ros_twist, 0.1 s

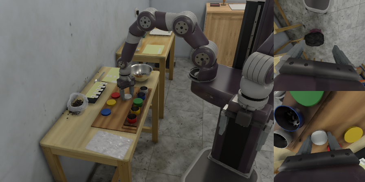R 169 -578 19, 0 0 -100, 96 -26 0, 52. L 404 90 280, 0 0 -100, 0 100 0, 94. Base. Camera 934 162 755, -63 -55 -55, -63 77 -4

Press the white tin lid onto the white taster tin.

right_twist: {linear: {x: 0.000, y: 0.000, z: 0.000}, angular: {x: 0.02, y: 0.01, z: 0.00}}
right_gripper: {position: 0.042}
left_twist: {linear: {x: 0.000, y: 0.000, z: 0.000}, angular: {x: 0.00, y: 0.00, z: 0.00}}
left_gripper: {position: 0.094}
cmd_vel: {linear: {x: 0.000, y: 0.000}, angular: {z: 0.00}}
